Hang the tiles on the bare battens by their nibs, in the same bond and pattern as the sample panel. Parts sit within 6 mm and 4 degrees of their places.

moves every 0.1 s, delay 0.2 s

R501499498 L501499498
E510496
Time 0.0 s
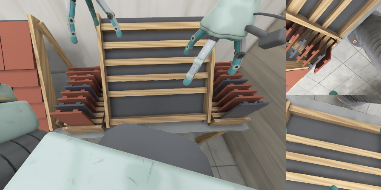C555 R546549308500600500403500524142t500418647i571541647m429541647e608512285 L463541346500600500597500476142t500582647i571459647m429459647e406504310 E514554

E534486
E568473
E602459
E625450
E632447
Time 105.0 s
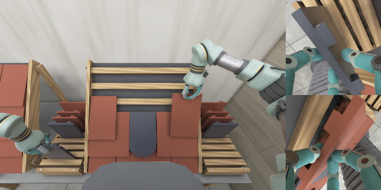C543 R566601353500599489500489401006t500478649i503504644m493503643e610552305 L373647300500600500500500600029t500523647i520488647m481489647e358559237 E500542

R502516518511500500500
R502513515512500500500
R502510512512500500500
R502508509513500499500
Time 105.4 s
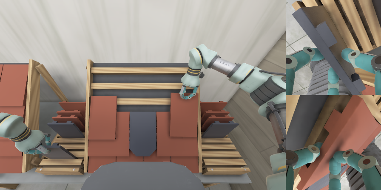C543 R566606360500600493500493400012t500476649i502508644m494507643e608556307 L373646300500600500500500600029t500523647i520488647m481489647e358559237 E500542

R502506506512500499500
R502506504512500500500
R502504503511500500500
R502503502511500500500
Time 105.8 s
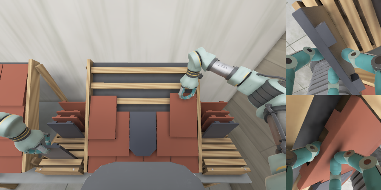C543 R566609362500600499500499400015t500473650i502509645m493508643e609559307 L373646300500600500500500600029t500523647i520488647m481489647e358559237 E500542

R502502502
R502502502
hold
hold
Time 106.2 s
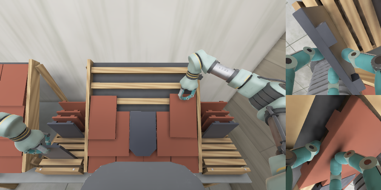C543 R566610363500600504500504400017t500472650i502510645m493509643e610560306 L373646300500600500500500600029t500523647i520488647m481489647e358559238 E500542

hold
hold
hold
hold
hold
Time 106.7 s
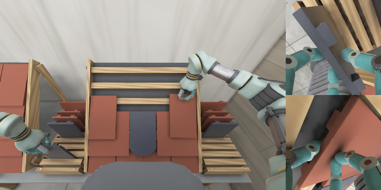C543 R566611363500600505500505400017t500472650i502511645m493509643e610560306 L373646301500600500500500600029t500523647i520488647m481489647e358559238 E500542

hold
R502501502504500500500t500536480i474480476m524482480 Lt500495500i496503500m504502500
Rt500523489i491490491m509491493
Rt500506495i512502500m490502502 L501499500t500495500i495503500m505503500
Rt500499497i520507502m483506504 Lt500499500i495502500m505503500
Rt500497497i520506502m481506504 Lt500501500i495503500m505503500
Ri517501502m483504503 Li495503500m505503500
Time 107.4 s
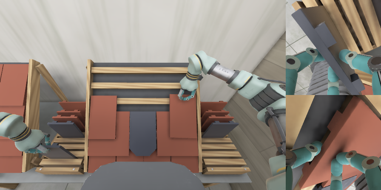C543 R566611363500600506500506400019t500474649i504513644m492511643e611561306 L373646301500600500500500600021t500518647i516491647m484491647e358559238 E500542

Rt500493500i507498501m494500501 L501498500i495503500m505503500
Rt500492501m500498500 Li495503500m500500499
Rt500491502 Li494504499
Rt500490502i499499500 Li494504499
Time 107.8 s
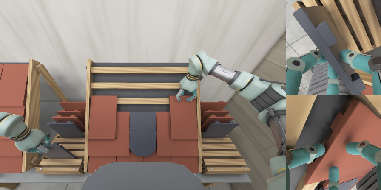C543 R566611364500600509500509400040t500476645i526515647m473516647e612561305 L373646301500600500500500600014t500520647i511494647m489494648e358559238 E500542

Rt500490502 Lt500494497i492505495m507505496
Rt500490502 L502499500t500483492i480512485m521512487
Rt500490503 Lt500474485i471518473m530517476
Lt500472483i471519471m529517475
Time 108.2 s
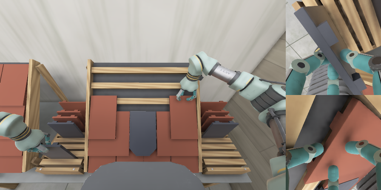C543 R566611364500600510500510400039t500474645i525514647m475514647e612561305 L373646301500600500500500600008t500519646i505495646m491495645e358559238 E500542

R501500501t500490502 L502497500m528517475
R501498501t500491502 L502495500
R501494499 L501492500
R501488498 L501487500
R502483495 L501480500501500500500
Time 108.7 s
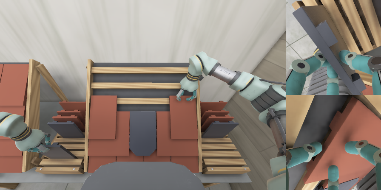C543 R566611364500600510500510400041t500472647i525514647m475514647e612561305 L373646301500600500500500600004t500517646i504496645m494496644e358559238 E500542

R504478491 L501473500
R508477486t500497500 L501467499
R512479482t500504499 L501458498
R517485480499500500500t500507499 L502451498
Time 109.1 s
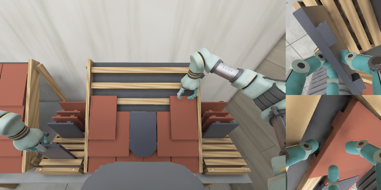C543 R567607362500600509500509400045t500465648i525514647m475514647e613558304 L373643300500600500500500600004t500518646i504496645m494496644e358558236 E500542

R522493479t500506499 L502446498
R526500478498500500500 L502443499
R530506477 L501440499
R532510477 L503438500
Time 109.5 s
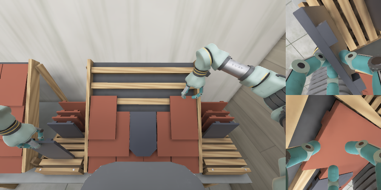C543 R570601358500600509500509400042t500470647i525514647m475514647e617555300 L373631300500600500501500600004t500518646i504496645m494496644e358555233 E500542

R534512476499500500500 L506437500
R534512476499500500500 L512439501
R534513477498500500500 L518441503499500500500
R534513479 L527446505
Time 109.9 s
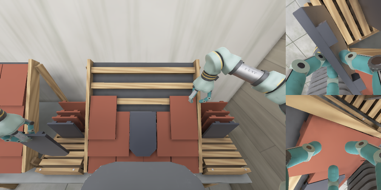C543 R581605350500600507500507400041t500471647i525514647m475514647e627557291 L374611300500600500500500600004t500518646i504496645m494496644e358553231 E500542

R535514481 L535452508498500500500
R536515483499500500500 L545459511497500500500e506506546
R537516485499500500500e512502484 L553466513497500500500e508504554
R537516487e513507479 L561473515497500500500e511501560
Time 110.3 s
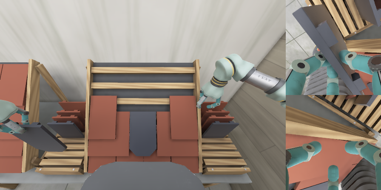C543 R591609344500600505500505400041t500471647i525514647m475514647e633559283 L381595303500600499501501600004t500518646i504496645m494496644e358555241 E500542

R537518489499500500500e508507487 L566478516497500500500e516496563
R538518490499500501500e510510482 L570482517496500500500e520490566
R538518491 L571482518496500500500e525484567
R538518491499500500500 L572483518496500500500e530481567
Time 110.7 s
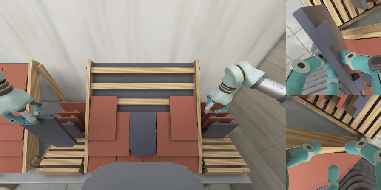C543 R600614341500600504500504400041t500471647i525514647m475514647e636561277 L396590307500600496501504600004t500518646i504496645m494496644e360556254 E500542

R538518491499500500500 L572482518496500500500e534482566
R537517492 L572482517496500500500e539483565
R537517492499501500500 L571482518496500500500e545484564
R536518492 L571483518497500500500e549486561
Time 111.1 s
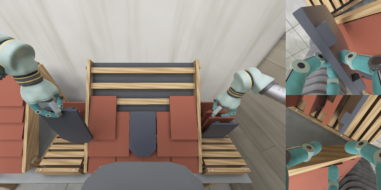C543 R613621338500600503500503400041t500471647i525514647m475514647e640563270 L421585313500600491501509600004t500518646i504496645m494496644e371549279 E500542

R535519491499500500500 L571485517496500499500e552485556
R533519492499500500500 L571486516496500499500e555486552
R530518492 L571488516496500499500
R524517494499500500500 L570490515497500500500
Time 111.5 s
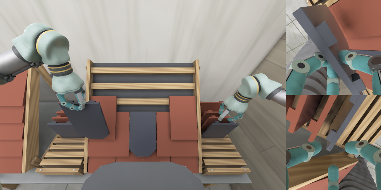C543 R624627336500600501500501400041t500471647i525514647m475514647e641564265 L442581319500599487501513599004t500518646i504496645m494496644e386545297 E500542

R518516495 L567493514497500500500
R512513496 L561496512497500500500
R506509497 L554498509
R502505498 L545500507498500499500
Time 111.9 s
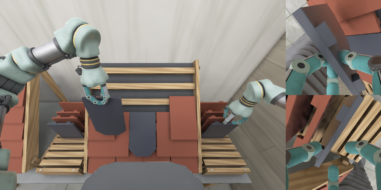C543 R631633334499600500500500400041t500471647i525514647m475514647e641566264 L464579324499599483501517599004t500517646i504496645m494496644e404543310 E500542

R500501498500500499500 L536500504498499499500
L527500503
L519499501t500474484
L512498500
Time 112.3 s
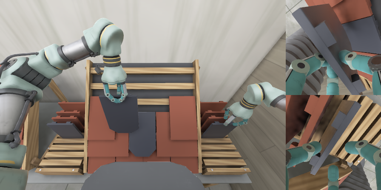C543 R632635334499600500500500400041t500471647i525514647m475514647e641566263 L477580327500598481501519598004t500517646i504496645m494496644e414544315 E500542

hold
hold
hold
hold
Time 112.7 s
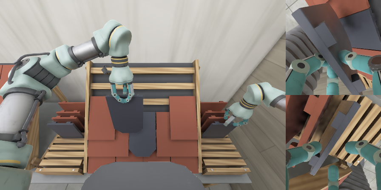C543 R633635334500600500500500400041t500471647i525514647m475514647e641566264 L483581328500598480500520598004t500517645i504496645m494496644e419544317 E500542

hold
hold
R498498499 L498496498
R497498499 L497496497499500500500
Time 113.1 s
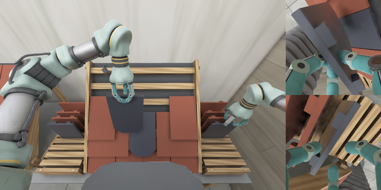C543 R633635334500600500500500400041t500471647i525514647m475514647e641566264 L483581328500598480500520598004t500517645i504496645m494495644e419544317 E500542

L496496497
hold
hold
hold
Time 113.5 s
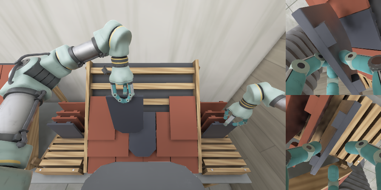C543 R632635334500600500500500400041t500471647i525514647m475514647e641566264 L482581327500598479500521598004t500517645i504496645m494496644e418544316 E500542

hold
R499499498t500505500i496498500m504498500 L499498498
R500501498m505497500 L499502498
R500504498t500505500i496498500 L499508498500500499500
